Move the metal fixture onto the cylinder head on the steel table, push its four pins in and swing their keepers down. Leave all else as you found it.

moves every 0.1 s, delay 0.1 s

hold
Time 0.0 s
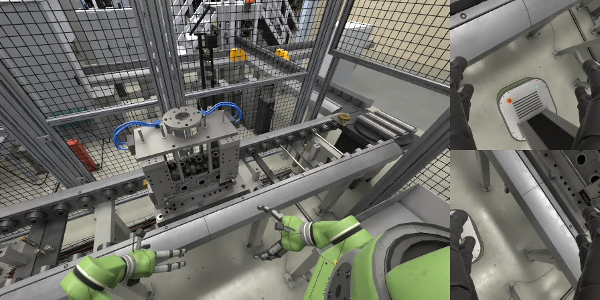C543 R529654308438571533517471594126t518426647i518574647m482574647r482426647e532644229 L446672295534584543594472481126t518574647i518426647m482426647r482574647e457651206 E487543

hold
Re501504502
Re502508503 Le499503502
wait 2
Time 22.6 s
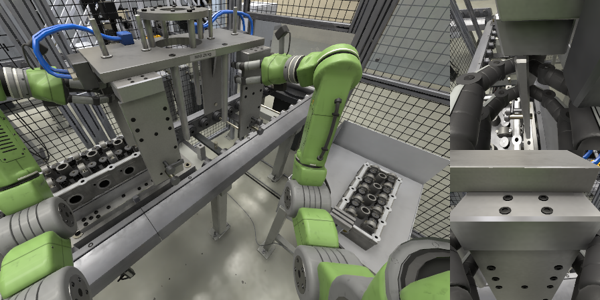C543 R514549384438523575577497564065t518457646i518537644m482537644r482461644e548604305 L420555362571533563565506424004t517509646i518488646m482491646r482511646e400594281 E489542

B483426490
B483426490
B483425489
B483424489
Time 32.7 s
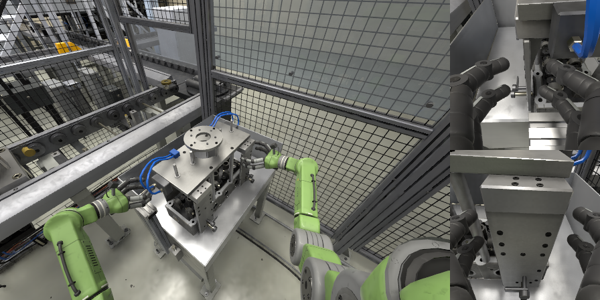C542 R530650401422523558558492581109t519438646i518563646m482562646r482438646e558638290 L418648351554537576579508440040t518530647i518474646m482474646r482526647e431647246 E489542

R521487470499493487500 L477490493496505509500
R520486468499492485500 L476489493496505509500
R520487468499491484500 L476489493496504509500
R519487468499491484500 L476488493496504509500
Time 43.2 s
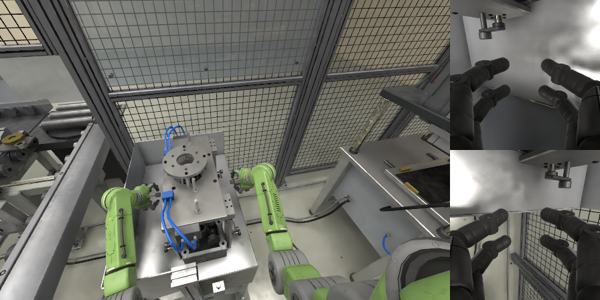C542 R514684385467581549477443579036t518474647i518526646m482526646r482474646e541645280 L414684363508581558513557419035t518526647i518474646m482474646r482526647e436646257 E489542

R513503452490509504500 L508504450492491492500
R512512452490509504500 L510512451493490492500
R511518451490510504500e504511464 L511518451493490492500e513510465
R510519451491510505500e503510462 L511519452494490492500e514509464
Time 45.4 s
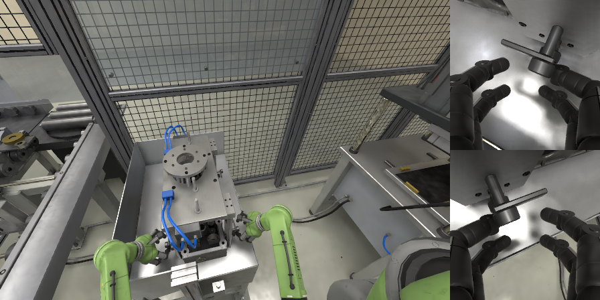C542 R516699335457586527515477596034t518475646i518526646m482526646r482474646e545652241 L435698316527586543555523420033t517523645i518474646m482474646r482526647e451651220 E489542

R510496501500501498500 L492495497499499502500t502507502
R516491500499500496500 L487491494497500504500
R517486500497499495500t499501500 L486487492495501503500t500499500
R508479496492495498500 L494479494492505498500t499497499
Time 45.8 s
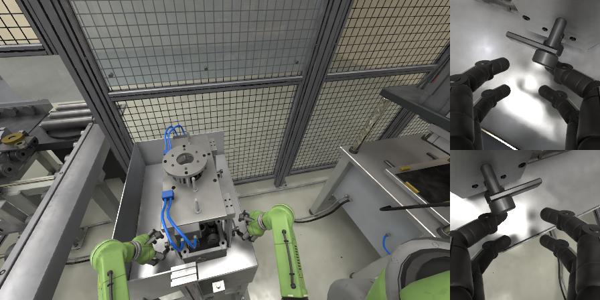C542 R519697335460587527515477596037t520473647i518526646m482526646r482474646e544652242 L431697315524588542555523419040t519530648i518474646m482474646r482526647e450651221 E489542

R497474494489492501500 L505475496490508494500
R490477493489491503500 L511477498491509492500t499498499
R486484493490493505500 L515483499494507492500
R484492492493495506500 L518491500497504492500t500499500
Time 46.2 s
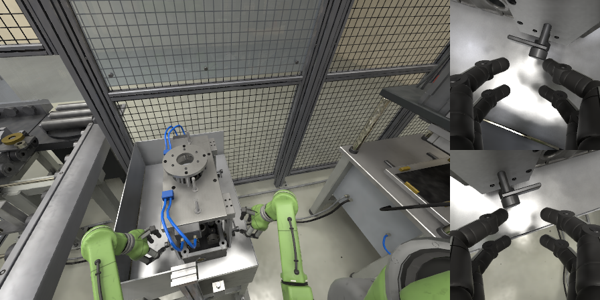C542 R520688333458590512506489599036t518474647i518526646m482526646r482474646e545650250 L432688313533590529548510413037t518527647i518474646m482474646r482526647e447649228 E489542

R483499492496498507500 L519499500499502492500
R488506494 L514506500500501494500
R493510497499500503500 L507510500
R497512500 L502512501
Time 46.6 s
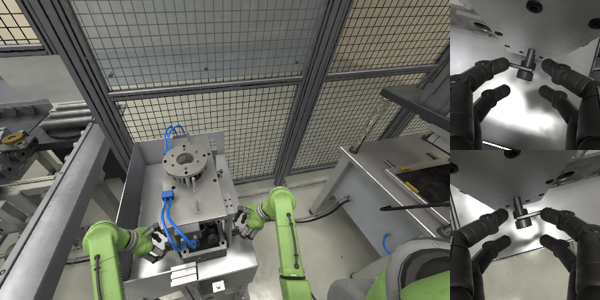C542 R513687330451587505502496600036t518474647i518526646m482526646r482474646e544650252 L439687313543587525545503411036t518526647i518474646m482474646r482526647e446649230 E489542

R500513501 L500513502
R500514500 L500514500
R501512499 L500513498
R501512495 L501512495
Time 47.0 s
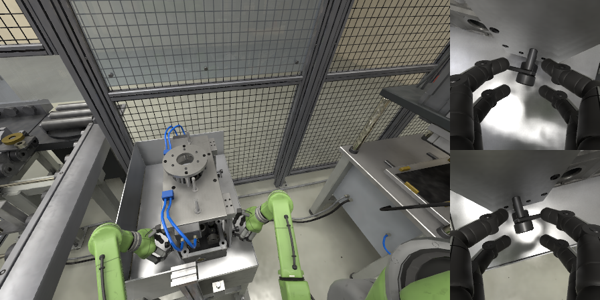C542 R512692330449586504502497600036t518474647i518526646m482526646r482474646e544651252 L440692314543587525545503411036t518526647i518474646m482474646r482526647e446650230 E489542

R502511493 L502511493
R502510491 L502510491
R502508490i500500501 L502508490
R502506491 L502505491
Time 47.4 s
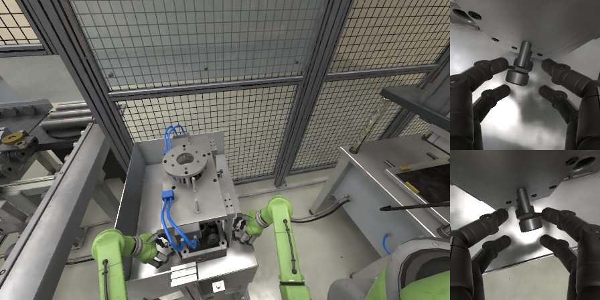C542 R513697328449586504502497600037t518474647i518527646m482526646r482474646e544651249 L440697311543586525545503411037t518526647i518473647m482474646r482526647e447650227 E489542

R502504492 L502503492i500502500
L501502495
Ri500496499 Li500505500
Li500507500
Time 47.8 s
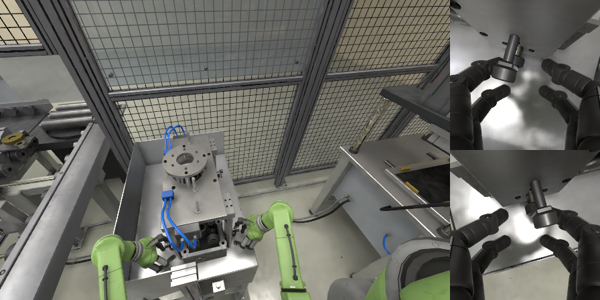C542 R514699325450586504503497600040t518474647i518530648m482526646r482474646e544651246 L441698309543586526545504411040t518526647i518469647m482474646r482526647e448650224 E489542

Ri500494498 Li500508499
Ri500493498 Li500509499
R505498501501500498500 L496499498500500502500
R511495505502500495500i500492498 L489497499499500505500i500510498
R516492512503499492500i500493499 L481493504499501508500i500509498
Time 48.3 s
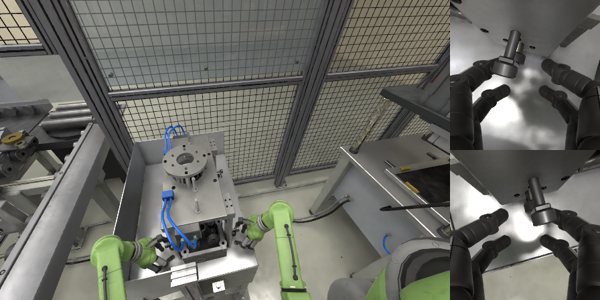C542 R515699326451587505503496600037t518474647i518527646m482526646r482474646e545651246 L439698309542587526546505411038t518526647i518472647m482474646r482526647e449650224 E489542

R517489519505499491500i500499500 L476489510501502510500
R510486531508497493500i500503501 L477485524504503510500i500498500
R502483541510495496500 L481483537507505509500i500495501
R496481548512493497500 L483481545509507508500
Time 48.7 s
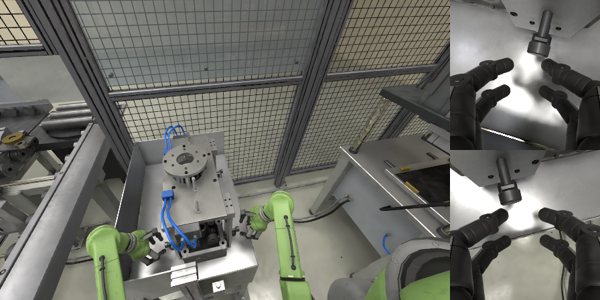C542 R520694336460591511499487599034t518474647i518524646m482526646r482474646e545651252 L430694316531591527542513410031t518526647i518478646m482474646r482526647e446650230 E489542

R494480550512493498500 L484481547510507507500
R494480550513493498500 L485480547511507507500
R494480549513493498500 L485480547511507507500i500499500
R494481549513493498500 L485480548511507507500
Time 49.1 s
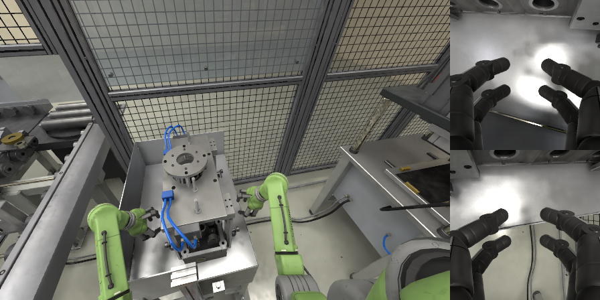C542 R518686357461589522488471595036t518474647i518525646m482526646r482474646e544648266 L423686336525590537530529409035t518526647i518475647m482474646r482526647e440648243 E489542

R493481549513493498500 L485481548511507507500
R490484548514492498500 L487484547512507508500
R487489546515492498500 L491488547513507508500
R484494544517493498500 L496493546514508509500
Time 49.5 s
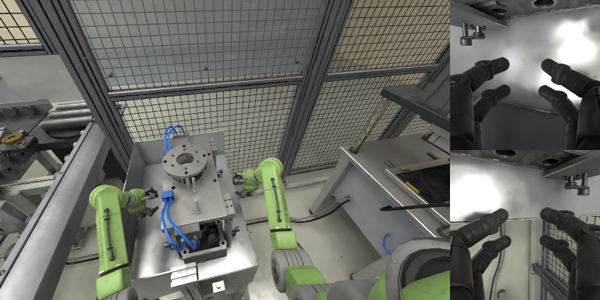C542 R514680378460585534476455586036t518474647i518525646m482526646r482474646e543643280 L417679356521585548516545412036t518526647i518474647m482474646r482526647e435644256 E489542

R481496542518493498500 L499497547515508510500
R480498541518493498500 L501499547516507510500
R480499541518493498500 L502499546516507510500
R479501537517494498500 L503500542514506508500
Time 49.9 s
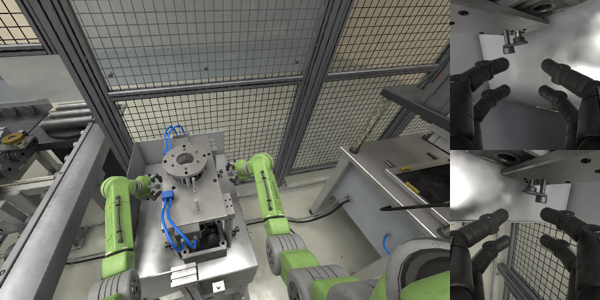C542 R506678397458577549466437570036t518474647i518525646m482526646r482474646e541640289 L416678377516577562499563422036t518526647i518474647m482474646r482526647e433641265 E489542

R479501530514494500500 L506500536512506506500
R480502518508495502500 L510502525509505502500
R482504508504496503500 L513504515505504499500
R487508501501497503500 L512507506502503498500
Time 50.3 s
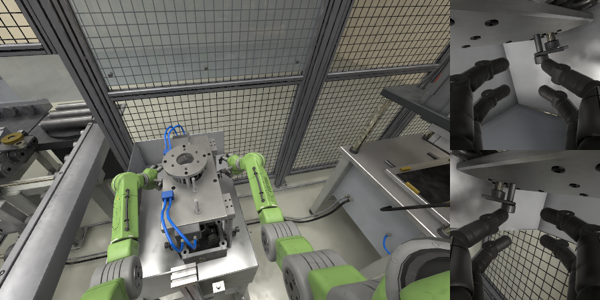C542 R498679408454569556461427557036t518474647i518525646m482526646r482474646e538635296 L419679390517568571489573432036t518526647i518474647m482474646r482526647e432637272 E489542

R493511498 L507509502501502498500
R497511497 L503512498
R500513496 L501513497
R500514497 L501514497
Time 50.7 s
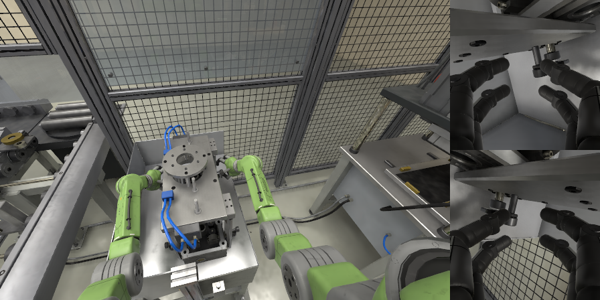C542 R495683408451567556462426555032t518477646i518525646m482526646r482474646e537634297 L422683392521567571489574433033t518523646i518474647m482474646r482526647e432637274 E489542

R500517500t500495501 L500516500t500505502
R499516504t500493501 L500515504t500506502
R499513506t500494501 L499513506t500505501
R498509507 L498509507t500504501
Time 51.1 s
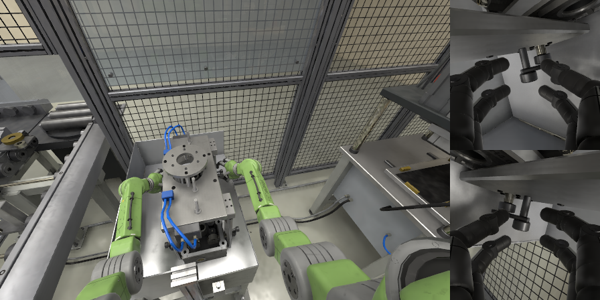C542 R495689409451568555461427556036t518474646i518525646m482526646r482474646e537633299 L422689392521567571489574433036t518526647i518474647m482474646r482526647e432636274 E489542

R498507507 L498507508t500502500
R498504507 L498504507
R499503505t501501500 L499503506t500499500
hold
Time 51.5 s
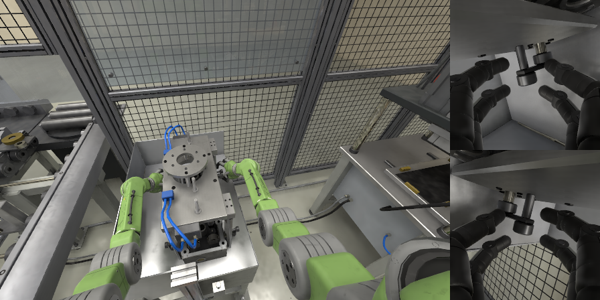C542 R494692413451568555461427556040t518469647i518525646m482526646r482474646e536629304 L421692396521568571489573433040t518530647i518474647m482474646r482526647e431633279 E489542

Rt500504500 Lt500496500
Rt500505500 Lt500495499
Rt500506500 Lt500494499
Rt500507500 L501499502t500493499
R502497502501501500500 L498497500501498501500t501493499
R507495501502503499500t499508499 L493495497501497502500t501492499
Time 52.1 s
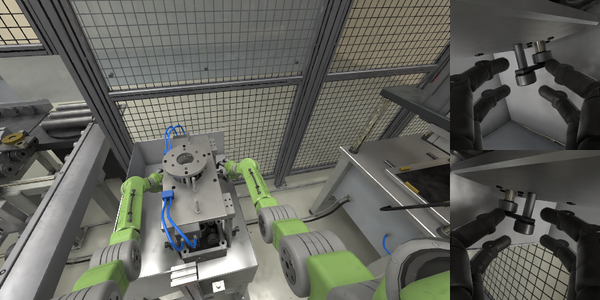C542 R494693413451568554461427556039t519470647i518525646m482526646r482474646e536628305 L420693396521568570489573433040t518530647i518474647m482474646r482526647e430632281 E489542

R516490499502505497500 L487490492500495503500t500492499
R523484494501506497500 L482483485500494503500
R527475485499507500500t500499500 L483476475499493500500t499501500
R527467479497507504500t500497500 L485467470499493496500t500504501
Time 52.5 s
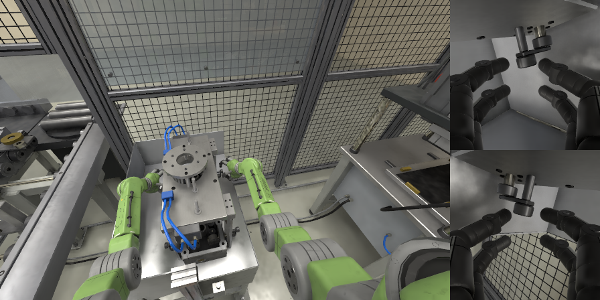C542 R500689411456569558461428557032t518478646i518525646m482526646r482474646e538633299 L416689392514569571490572432032t519522646i518474647m482474646r482526647e431636274 E489542

R526461474496506507500t500496500 L487460466499494492500
R526458473494506509500 L489458465499495489500
R525459473493506511500 L489459465498495487500t500501500
R525461474492505512500 L489462466497495486500
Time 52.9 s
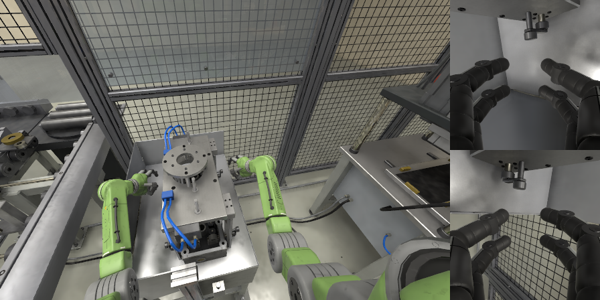C542 R511674402456569558473428565035t518474646i518525646m482526646r482474646e542640289 L410674379514569571503572430035t519525647i518474647m482474646r482526647e431641264 E489542

R525467475490504513500 L488466467497495484500e490501490
R526470477489504514500 L486469468496495482500e487500493
R526473479488504515500e515499501 L485472470496496481500
R526473479488504516500e516497503 L485473470496496481500
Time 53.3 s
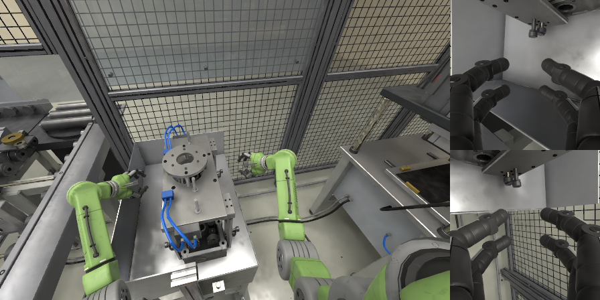C542 R521660392448567553491434575036t518474646i518525646m482526646r482474646e548640285 L405660366523567570524566429036t519526647i518474647m482474646r482526647e428642259 E489542

R526475479488504516500e516497503 L486475470495496481500
R526475479488504515500 L486474470495496481500
R525476479488504515500 L486476471496496481500
R523477481489504514500 L487478473496497483500
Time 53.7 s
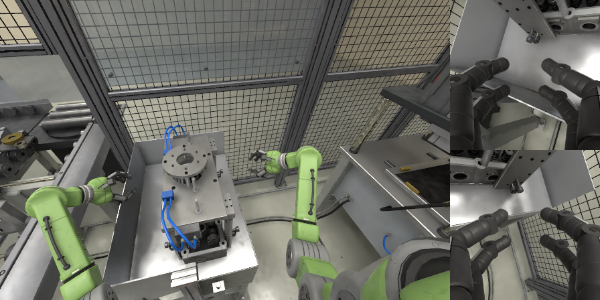C542 R532650383437563546510447584036t518474646i518525646m482526646r482474646e554640285 L399649353536563568545552428036t519526647i518474647m482474646r482526647e422640256 E489542

R518482486491502511500 L490483479497498487500
R512488490494501507500 L494488486498498491500
R506494495 L497494493499499495500
R503498498499500501500
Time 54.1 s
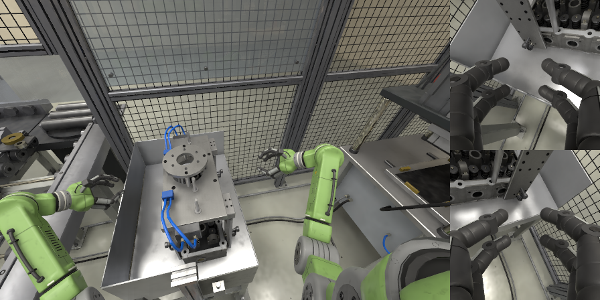C542 R539642377430558542521460589036t518474646i518525646m482526646r482474646e559638285 L395642345545558568557540428036t519526647i518474647m482474646r482526647e418638254 E489542

R501499499
hold
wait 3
R501500499 L501500500
hold
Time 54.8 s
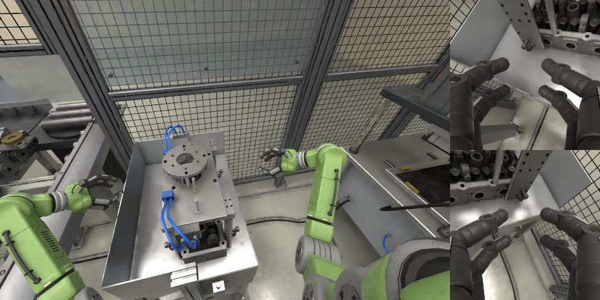C542 R540642377430558541521462590036t518474646i518525646m482526646r482474646e560638285 L395642344546558568558539428036t519526647i518474647m482474646r482526647e418637254 E489542

hold
hold
L500499499
hold
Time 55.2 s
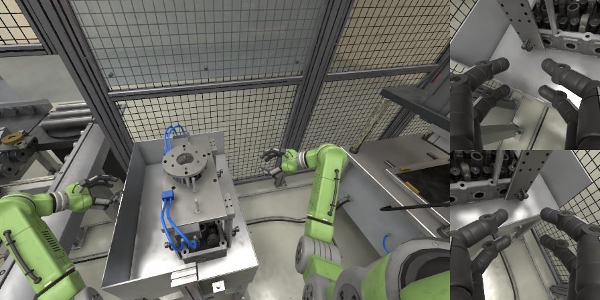C542 R540642377430558541521462590036t518474646i518525646m482526646r482474646e560638285 L395642344546558568558539428036t519526647i518474647m482474646r482526647e418637254 E489542

hold
hold
hold
hold
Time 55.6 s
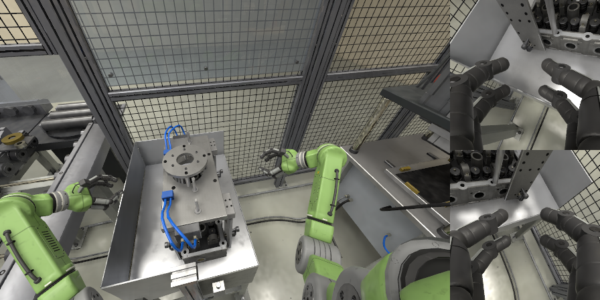C542 R540642377430558541521462590036t518474646i518525646m482526646r482474646e560638285 L395642344546558568558539428036t519526647i518474647m482474646r482526647e418637254 E489542

done
